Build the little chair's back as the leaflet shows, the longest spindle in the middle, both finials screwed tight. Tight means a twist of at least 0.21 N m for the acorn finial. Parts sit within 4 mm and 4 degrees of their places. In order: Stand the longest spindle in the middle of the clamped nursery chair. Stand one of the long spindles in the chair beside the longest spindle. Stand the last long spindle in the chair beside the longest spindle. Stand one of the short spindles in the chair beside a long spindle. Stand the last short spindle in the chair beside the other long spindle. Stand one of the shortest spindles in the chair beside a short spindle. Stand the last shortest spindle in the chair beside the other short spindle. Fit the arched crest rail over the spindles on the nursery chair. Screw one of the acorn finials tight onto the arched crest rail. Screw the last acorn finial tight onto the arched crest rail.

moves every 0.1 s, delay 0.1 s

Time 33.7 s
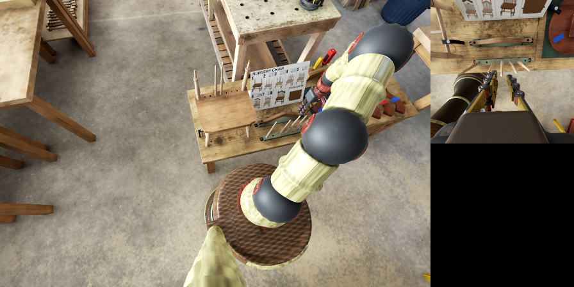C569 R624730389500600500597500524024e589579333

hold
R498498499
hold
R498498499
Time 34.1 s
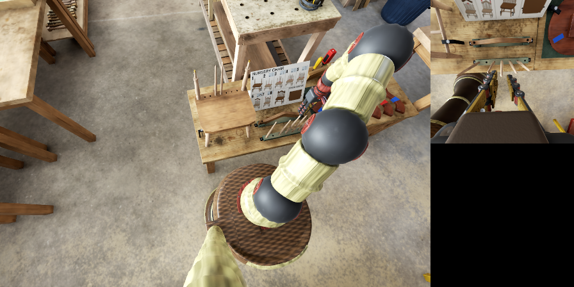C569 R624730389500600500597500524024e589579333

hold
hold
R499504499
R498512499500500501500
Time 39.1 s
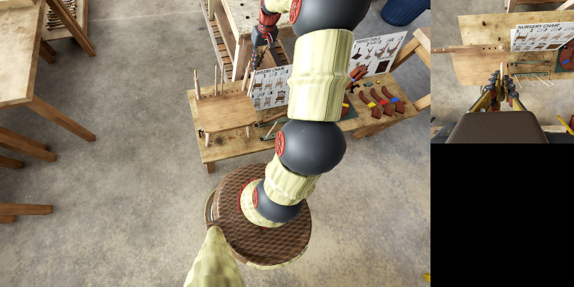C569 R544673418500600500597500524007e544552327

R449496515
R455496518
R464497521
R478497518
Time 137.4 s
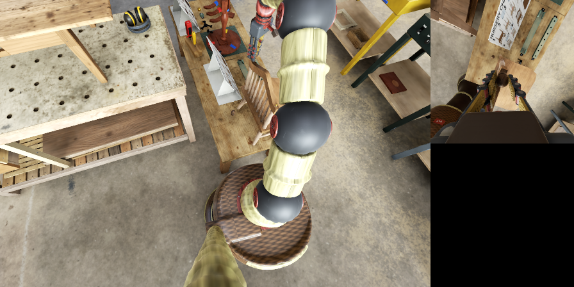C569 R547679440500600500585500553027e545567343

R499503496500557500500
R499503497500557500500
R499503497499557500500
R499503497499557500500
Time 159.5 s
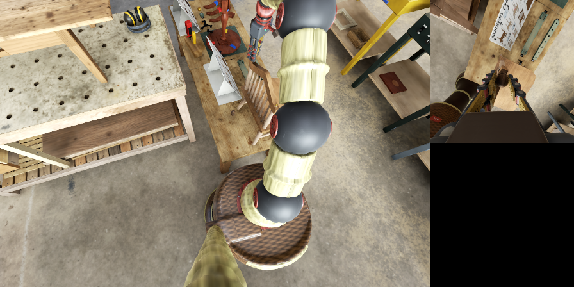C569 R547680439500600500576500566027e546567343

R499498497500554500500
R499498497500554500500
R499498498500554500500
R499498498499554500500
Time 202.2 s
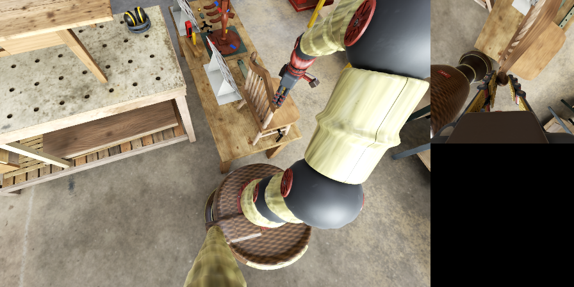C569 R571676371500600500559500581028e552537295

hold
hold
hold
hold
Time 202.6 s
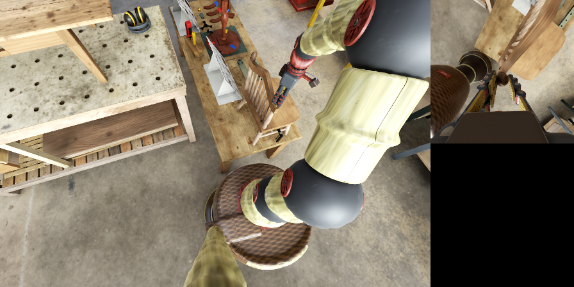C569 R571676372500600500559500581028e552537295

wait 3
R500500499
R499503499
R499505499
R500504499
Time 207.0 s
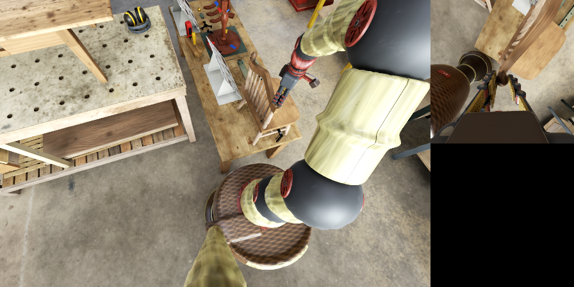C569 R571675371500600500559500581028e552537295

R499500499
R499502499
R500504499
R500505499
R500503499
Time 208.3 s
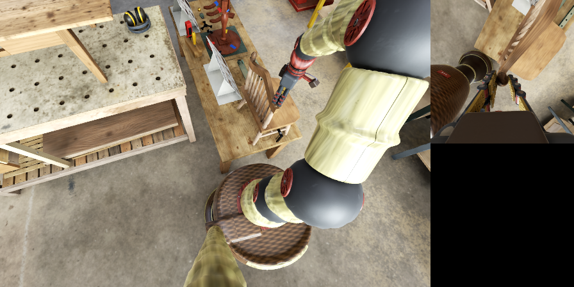C569 R571676372500600500559500581028e552537295

hold
hold
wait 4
R500499498501500501500
R500500498502500502500
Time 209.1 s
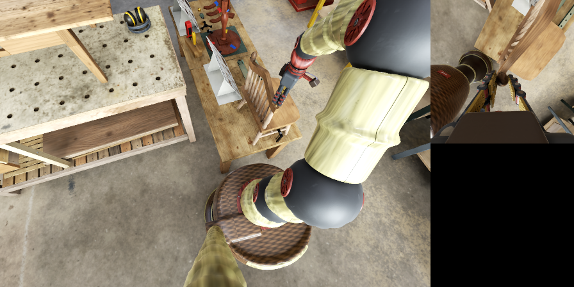C569 R571675372500600500559500581028e552537296

R501500498503500502500
R501500499503500501500
R500499499502500501500
hold
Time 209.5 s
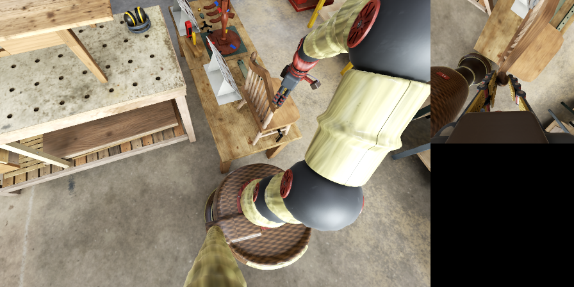C569 R571676372497600503559499581028e553537294

hold
hold
hold
R499499498
hold
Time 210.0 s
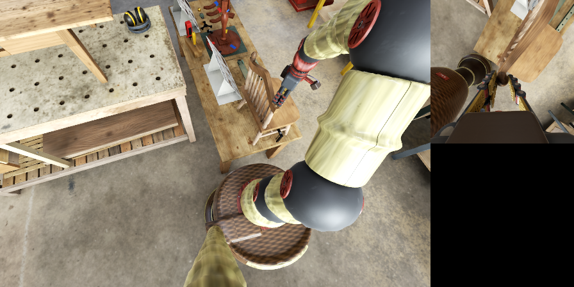C569 R571676372497600504559499581028e553537294

R499499498
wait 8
R500499499
R501500499
R501501499
R500501499
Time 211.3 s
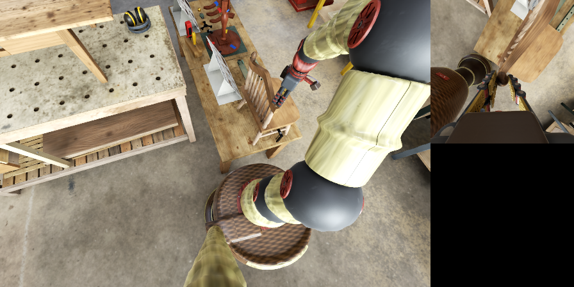C569 R571677372497600504559499581028e553537294

R500502499
R500502499
hold
hold
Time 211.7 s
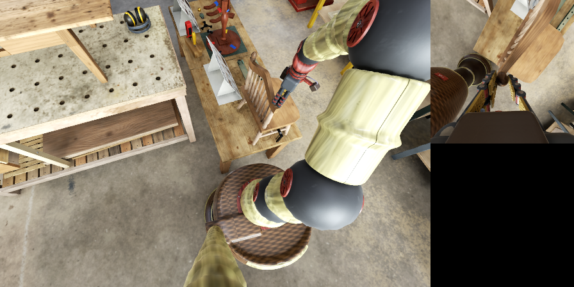C569 R571678372497600504559499581028e553538295

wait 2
R499500499
R499502499
R500503499
R500503499500504500500
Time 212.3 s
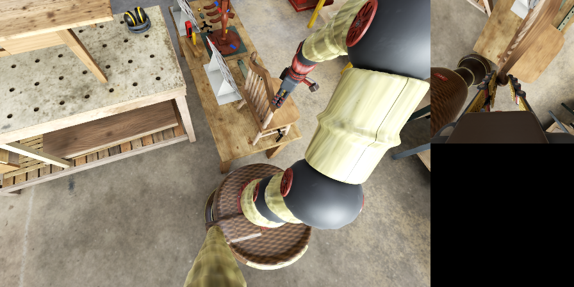C569 R571679372497600504559499581028e553538296

R500501499500523501500
R500501499499544502500
R500501499498554502500
R500501500498556503500
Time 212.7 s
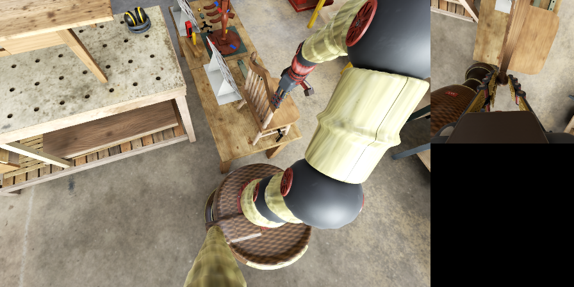C569 R571679372497600504587500549028e554538297

R501501500498557503500
R501501500499557503500
R501501500499557503500
R501501500499557503500
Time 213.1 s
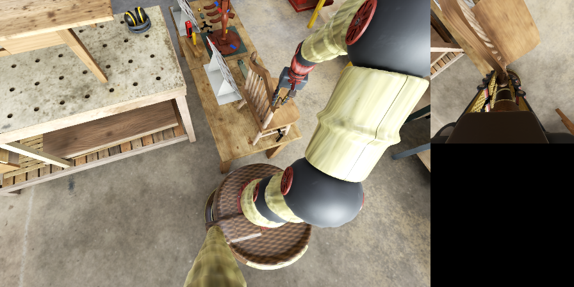C569 R571680372498600504595503469028e554538297

R501501500499557503500
R502501500499557503500
R502501500499557503500
R502501500499557503500
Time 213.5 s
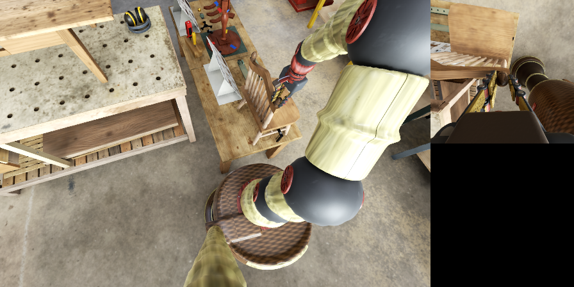C569 R571680372497600503541504409028e554538297

R502501499499557502500
R502501499499557502500
R502501499499557502500
R502500499499557502500
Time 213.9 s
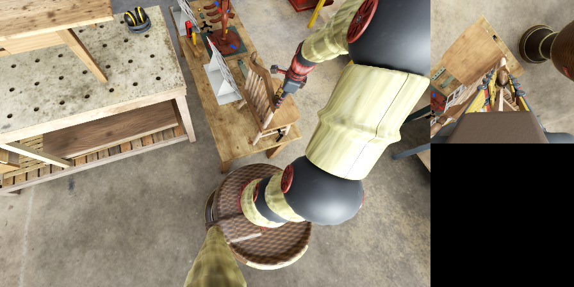C569 R571680372497600504460502409027e554537297

R502500499498557502500
R502500499498556503500
R502500499498556503500
R502500499498553502500
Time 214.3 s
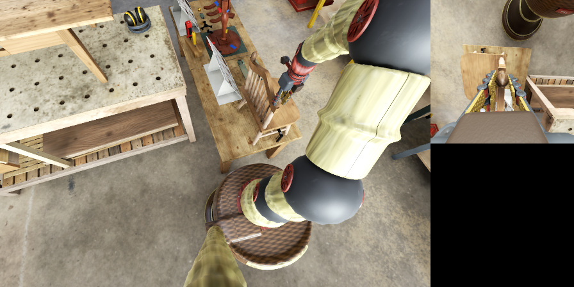C569 R571680372497600504405498468028e554537297

R502500499499534501500
R502500498500513501500
R502500498500503501500
hold
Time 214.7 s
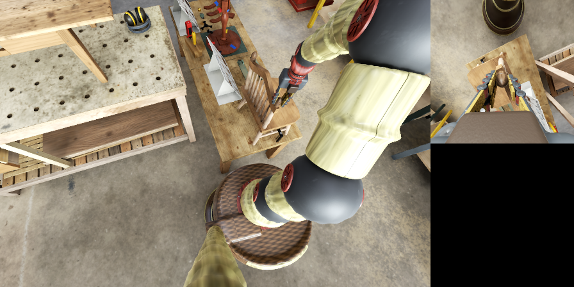C569 R571680372498600504400497508027e554537297

R502500498500500501510
R502500498500500501508
hold
hold
hold
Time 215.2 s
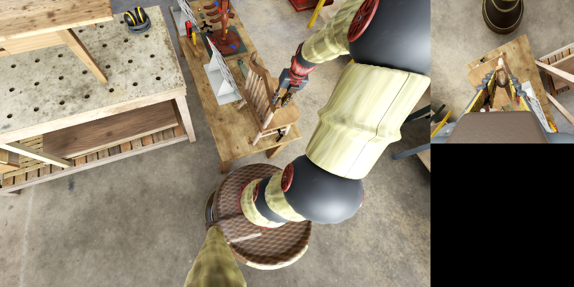C569 R571680372497600504400497508033e554537297

R499498499
R499498499499499499500
R499498499498493498500
R499498499496484497500
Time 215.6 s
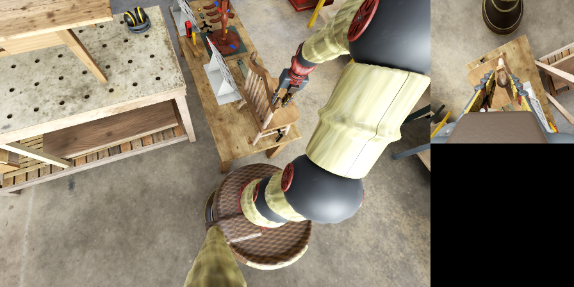C569 R571680372497600504400497508036e554537298

R499498499497468497500
R499498499499454499500
R500498499500447500500
R500498498501446500500
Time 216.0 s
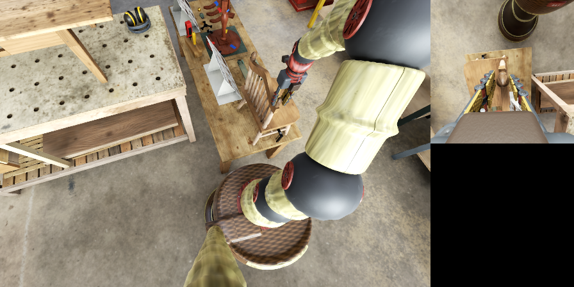C569 R571680371500600499411500455036e553538299

R500498499501446500500
R500499499500446500500
R500499499499446500500
R499499499500445500500
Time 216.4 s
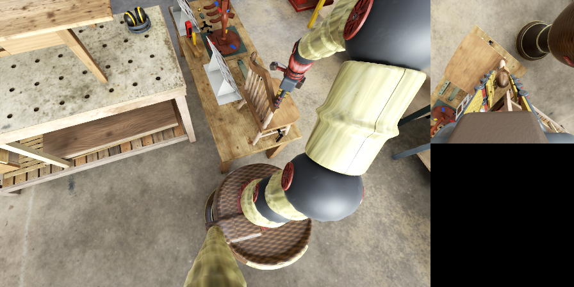C569 R571680372500600500461501408036e553538299

R499498499500445501500
R500498498500446501500
R500498498500446500500
R500499499500446500500
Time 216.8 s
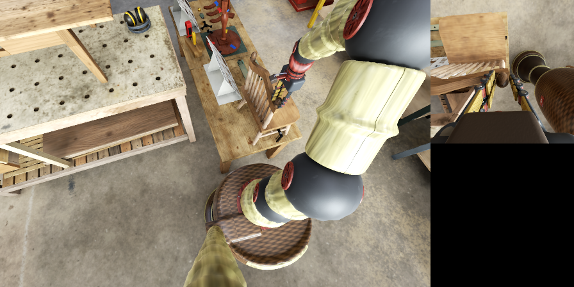C569 R571680372500600500539500408036e553538299

R500499499500445500500
R500499499500445500500
R500498499500446500500
R499498499500446500500
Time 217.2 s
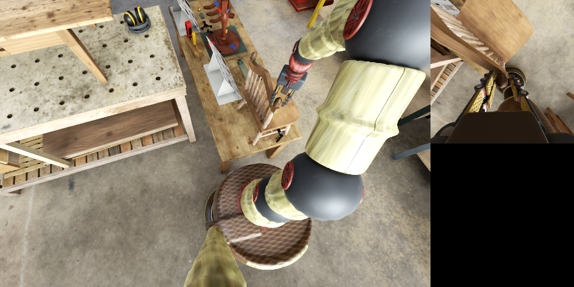C569 R571680372500600500594500465036e553538299

R499498499500446500500
R500499498500445500500
R500499498501445500500
R500498499501446500500
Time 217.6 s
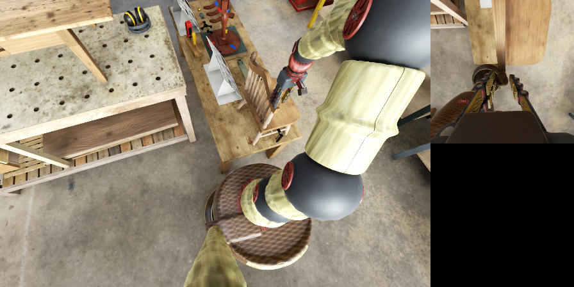C569 R571680372500600500590500543036e553538299

R500498499500446500500
R500498499500445500500
R499499499500445500500
R499499499500446500500
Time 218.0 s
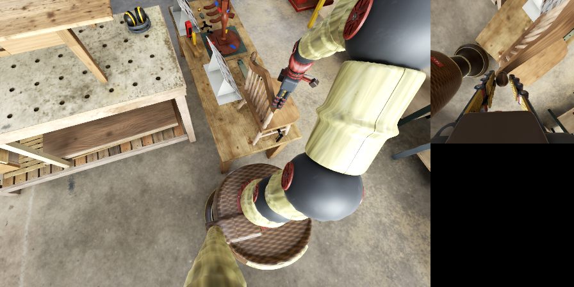C569 R571680372500600500531500595036e553538299

R500499498500446500500
R500498498500446500500
R500498499500446500500
R499498499500449500500
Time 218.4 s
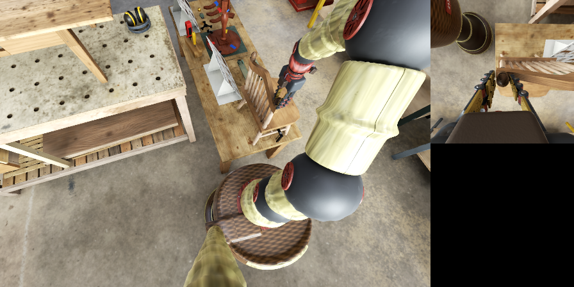C569 R571680372500600500445500583036e553538299

R499499499500468500500
R500499499500488500500
hold
R500498498500500500464
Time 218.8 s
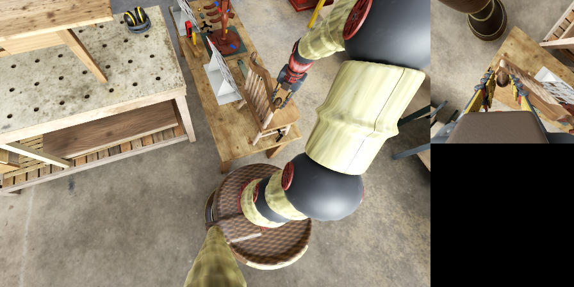C569 R571680372500600500417500556036e553538299

hold
hold
hold
hold
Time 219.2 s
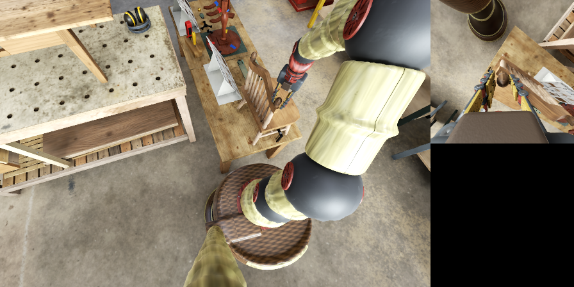C569 R571680372500600500417500556036e553538299

hold
hold
hold
R501498498500504500500
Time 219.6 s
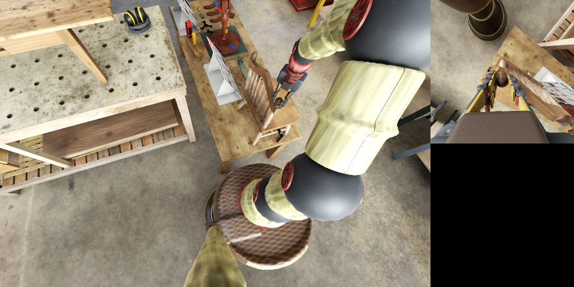C569 R571680372500600500417500556028e554538299

R501498498500523500500
R501498498500544500500
R501498498500554500500
R501498498500556500500
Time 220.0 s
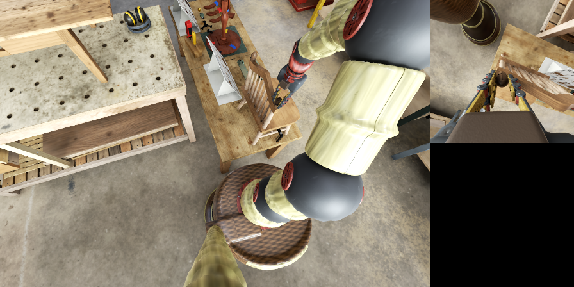C569 R571680371500600500439500579027e553538299

R501498498500556500500
R501498498500556499500
R501499498500557499500
R501499498500557500500
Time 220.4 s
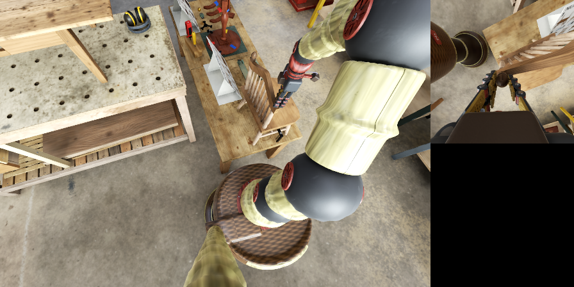C569 R571680371500600500516500599027e553538298

R501498498500557500500
R501498498500556500500
R501498498500556500500
R501498498500557500500
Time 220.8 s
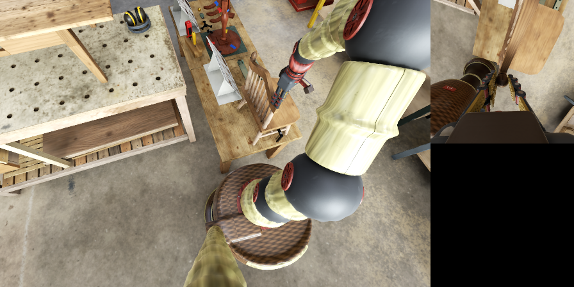C569 R571680371500600500584500555027e553538298

R501498499500557500500
R501498499500556499500
R501498499500556499500
R501499499500556500500
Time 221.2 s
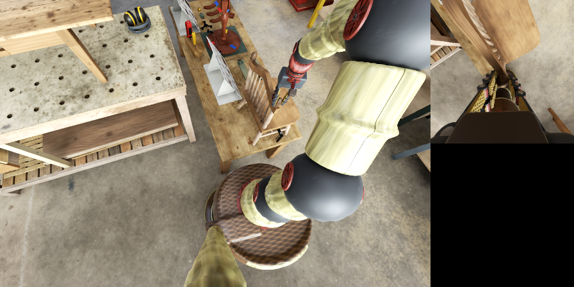C569 R571680372500600500597500476027e553538299

R501499499500557500500
R501499499500557500500
R501498499500556500500
R501498499500556500500
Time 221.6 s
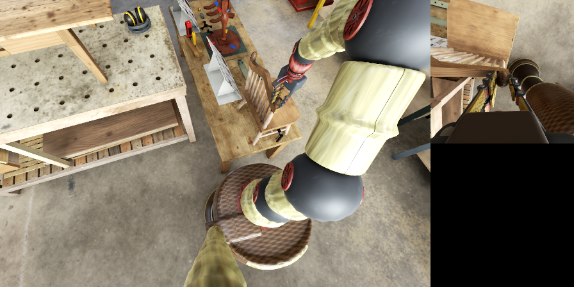C569 R571680372500600500539500408027e553538299

R501498499500557500500
R501498499500557500500
R501498499500556500500
R501498499500556500500
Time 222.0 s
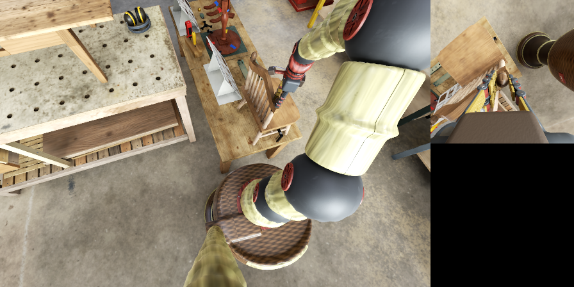C569 R571680372500600500468500405027e553538299

R501498499499556500500
R501499499499556500500
R502499499500557500500
R502499498500553500500
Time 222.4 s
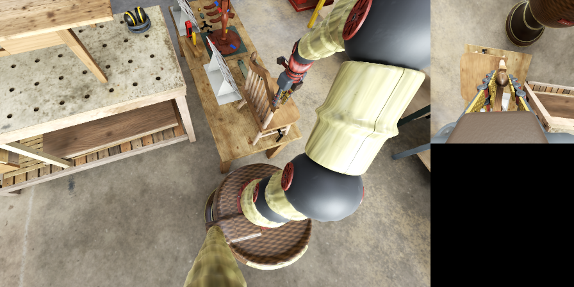C569 R571680372500600500409500458027e553538299

R501498498500534500500
hold
hold
hold
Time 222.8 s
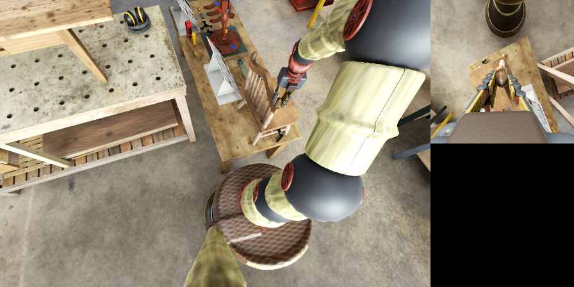C569 R571680372500600500400500508027e553538298

R501498498500500500510
R501498498500500500509
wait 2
R501499499
hold
